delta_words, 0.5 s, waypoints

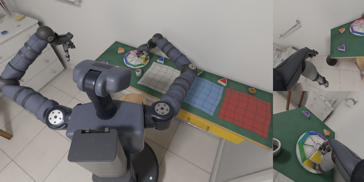R 7 777 900, -3 100 1, -86 -4 51, 28, tips 15 16 124, 15 74 125, 6 45 63, -10 42 56, -22 42 51. L -431 580 744, 0 100 0, 1 0 -100, 96, tips 15 12 123, 21 -106 124, 4 -106 125, -13 -107 122, -28 -104 102. Base. Camera 1643, -4 80 60, 100 5 0

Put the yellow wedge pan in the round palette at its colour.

R right 1 down 3 tipaway 0 open 2t500498500i500502500m500500500r500500500l501499500 L right 0 B500500500
